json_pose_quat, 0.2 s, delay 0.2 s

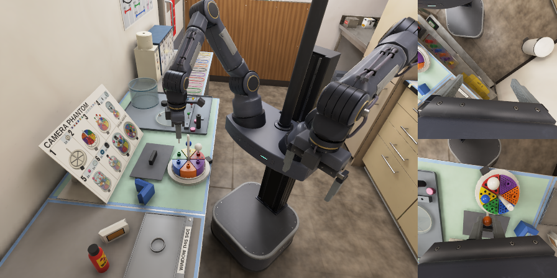R 446 -177 168, 0 -1 -100, 55 84 -1, 20. L 397 324 307, 0 0 -100, 0 100 0, 110. Base. Camera 854 459 758, -52 -58 -63, -76 64 4
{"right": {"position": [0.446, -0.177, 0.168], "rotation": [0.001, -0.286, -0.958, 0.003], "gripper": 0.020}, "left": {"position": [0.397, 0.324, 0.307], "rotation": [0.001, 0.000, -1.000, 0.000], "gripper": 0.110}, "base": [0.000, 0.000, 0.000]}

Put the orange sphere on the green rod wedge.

{"right": {"position": [0.457, -0.165, 0.149], "rotation": [-0.001, -0.289, -0.957, 0.000], "gripper": 0.000}, "left": {"position": [0.397, 0.323, 0.307]}}
